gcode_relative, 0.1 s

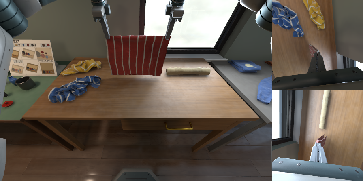R 805 -188 1122, 31 0 -95, -95 1 -31, 3. L 808 174 1121, 31 0 -95, 95 -1 31, 3. Base. Head 0 45. Camera 138 0 1330, 70 0 -71, 0 -100 0

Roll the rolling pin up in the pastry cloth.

T1 G91 G1 X0.0 Y0.0 Z0.0 A0.0 B0.0 C0.0 S0.0
T2 G91 G1 X0.0 Y0.0 Z0.0 A0.0 B0.0 C0.0 S0.4
